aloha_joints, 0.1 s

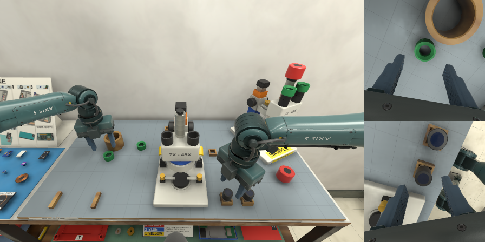R joints 91 46 -103 122 -96 80 -42, 367 -155 901, 0 0 -100, -87 -49 0, 50. L joints 88 42 -101 76 -88 78 -133, 551 278 888, 1 0 -100, 23 -97 0, 57. Torso joints 391. Base. Head -2 38. Camera 116 -3 1332, 79 -3 -61, -3 -100 0
[1.544, 0.735, -1.756, 1.318, -1.545, 1.364, -2.329, 0.52, 1.589, 0.799, -1.791, 2.132, -1.670, 1.389, -0.737, 0.45, 0.391, 0.000, 0.000, 0.000, -0.033, 0.655]

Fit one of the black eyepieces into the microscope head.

[1.539, 0.737, -1.757, 1.322, -1.550, 1.356, -2.320, 0.52, 1.589, 0.799, -1.791, 2.132, -1.670, 1.389, -0.737, 0.45, 0.391, 0.000, 0.000, 0.000, -0.033, 0.655]
